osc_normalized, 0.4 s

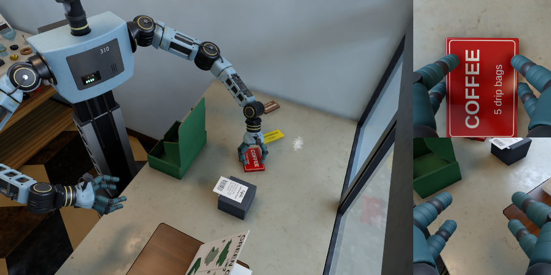R 489 -196 193, 23 84 -50, 97 -26 0, 64, tips 19 -40 131, 19 40 131, -19 40 131, -19 -40 131. L 619 355 25, 36 -28 -89, -60 -80 1, 56, tips 18 39 131, 19 -33 132, -19 -50 131, -19 50 131. Base. Camera 1074 -334 1024, -50 46 -73, 67 74 0

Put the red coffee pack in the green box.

[0.000, 0.000, 0.000, 0.000, 0.000, 0.000, -0.14, 0.000, 0.000, 0.000, 0.000, 0.000, 0.000, 0.000, 0.000, 0.000, 0.000, 0.000, 0.000, -0.011, 0.011, 0.119, 0.000, 0.000, 0.000, -0.16, 0.000, 0.015, 0.001, 0.000, -0.056, 0.000, 0.000, -0.034, -0.009, 0.000, 0.034, -0.009, 0.000, 0.000, 0.000]
